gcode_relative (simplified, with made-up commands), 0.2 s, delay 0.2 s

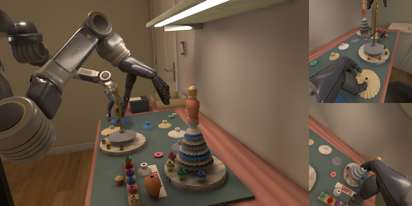R 499 -197 1079, 0 0 -100, 100 0 0, 96, tips 15 -12 123, 21 106 124, 4 106 125, -13 107 122, -28 104 102. L 390 197 904, -32 -38 -87, -77 64 0, 20, tips 15 -22 125, 15 -71 126, 6 -44 74, -10 -40 66, -21 -39 59. Base. Camera 422 -805 1245, 16 95 -27, 98 -19 -7

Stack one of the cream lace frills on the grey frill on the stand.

T1 G91 G1 X0.0 Y-0.3 Z0.0
T2 G91 G1 X-3.6 Y-4.3 Z-9.3 A0.0 B0.1 C0.3 S19.9
